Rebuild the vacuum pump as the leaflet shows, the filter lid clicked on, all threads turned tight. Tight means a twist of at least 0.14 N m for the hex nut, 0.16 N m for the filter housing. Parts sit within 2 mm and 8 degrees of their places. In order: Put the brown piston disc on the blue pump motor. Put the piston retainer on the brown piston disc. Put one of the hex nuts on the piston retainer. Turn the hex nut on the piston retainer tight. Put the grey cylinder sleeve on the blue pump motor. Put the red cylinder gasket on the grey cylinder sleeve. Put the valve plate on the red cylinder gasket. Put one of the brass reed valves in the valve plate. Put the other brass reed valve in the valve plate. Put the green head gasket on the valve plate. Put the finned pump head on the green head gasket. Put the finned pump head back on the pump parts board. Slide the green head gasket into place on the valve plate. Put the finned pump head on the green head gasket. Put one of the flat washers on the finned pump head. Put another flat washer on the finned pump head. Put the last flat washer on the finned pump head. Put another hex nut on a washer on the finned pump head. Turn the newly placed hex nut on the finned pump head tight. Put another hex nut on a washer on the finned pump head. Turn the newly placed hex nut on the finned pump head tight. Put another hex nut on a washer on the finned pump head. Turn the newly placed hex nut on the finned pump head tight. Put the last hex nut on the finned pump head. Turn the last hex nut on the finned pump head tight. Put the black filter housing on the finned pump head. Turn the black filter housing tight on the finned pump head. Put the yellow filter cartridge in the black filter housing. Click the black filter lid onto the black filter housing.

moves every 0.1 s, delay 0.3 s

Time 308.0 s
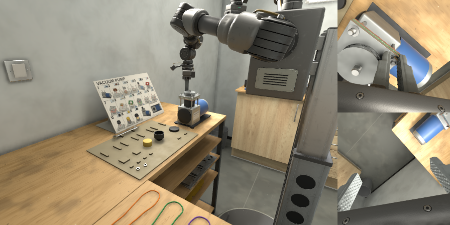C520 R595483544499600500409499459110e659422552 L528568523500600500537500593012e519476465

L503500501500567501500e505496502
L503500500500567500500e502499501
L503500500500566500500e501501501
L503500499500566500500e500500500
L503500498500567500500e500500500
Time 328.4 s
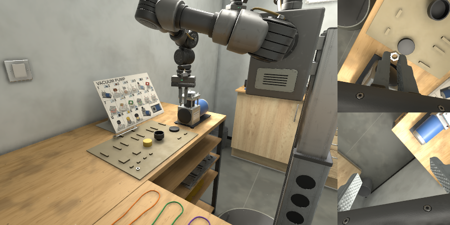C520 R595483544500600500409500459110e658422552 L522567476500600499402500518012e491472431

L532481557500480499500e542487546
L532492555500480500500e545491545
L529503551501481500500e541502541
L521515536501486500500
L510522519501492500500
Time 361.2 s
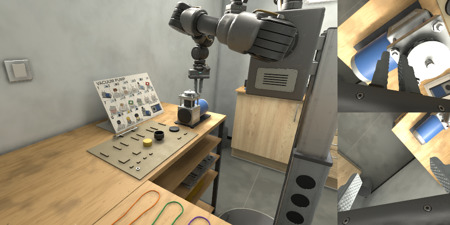C520 R595483544499600500409499459110e659422552 L543568514500600500401500485015e516477463

L500500500500500500493
hold
hold
hold
L500500500500504500496
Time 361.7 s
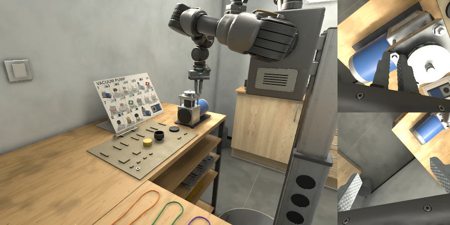C520 R595483544499600500409499459110e659422552 L543568514500600500401500485013e516478463

L501500500500525500500
L502500500500548500500
L503500499500562500500
L502500499500565500500e509482501
L502500498500567500500
L502500498500567500500
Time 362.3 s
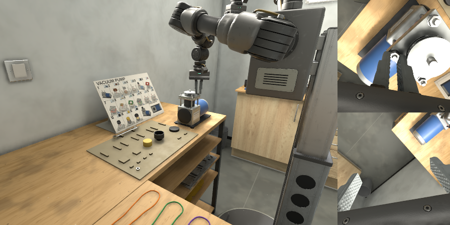C520 R595483544499600500409499459110e659422552 L544568514500600500403500526012e517475464

L501500497500567501500
L500500497500566500500e511483500
L500500497500566500500e506489499
L499500497500566500500e502495499
L498500498500567500500e499499499
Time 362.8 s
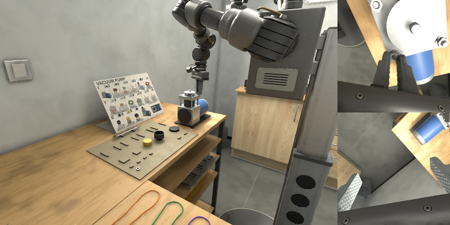C520 R595483544499600500409499459110e659422552 L545568513500600500482500598012e522467464

L498500498500567500500e498499498
L497500499500567500500
L497500499501562500500e497500498
L498500500501542500500
L499500500500519500510e495505499
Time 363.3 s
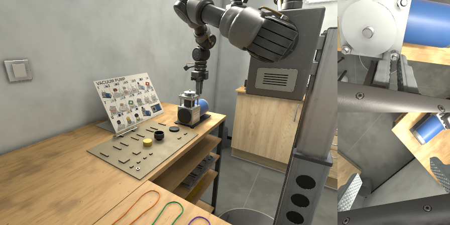C520 R595483544499600500409499459110e659422552 L544568511500600500581500559012e522465463

L500500500500504500503
L500499500500496500500
L502497500500475500500
L501494499500451500500
L501494499500436500500
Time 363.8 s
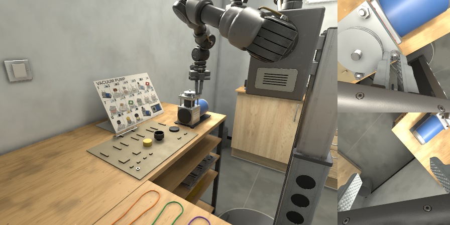C520 R595483544500600500409499459110e659422552 L544568511501600500599499515021e521466463

L503496501501433500500e494513501
L503499502500434501500e497513503
L503500504500434500500
L502501505500434500500
L499501504500434500500e497514502
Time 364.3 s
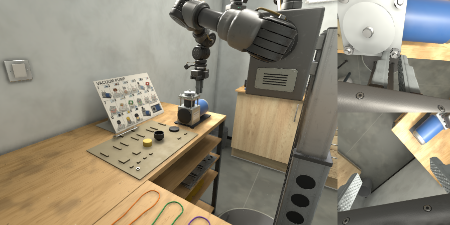C520 R595483544500600500409500459110e658422552 L545567511500600500543500590015e517471463

L498500503500434500500e501505502
L497499503500434500500e501501501
L498499503500433500500e502499501
L498500502500433500500e500500500
L497500501500434500500e499500499
